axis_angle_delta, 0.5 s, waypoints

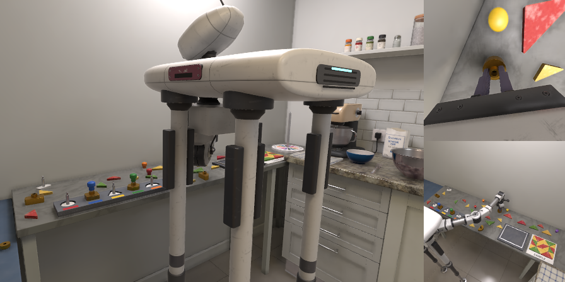R 845 -337 899, 0 0 -100, -69 -73 0, 20. Base. Camera -514 539 1320, 76 -62 -19, -63 -78 2

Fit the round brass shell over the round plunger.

position: -2.3 5.7 4.8; rotation: 0.66 -0.21 0.72 0.5; gripper: 0.0
base: -0.1 0.0 0.0
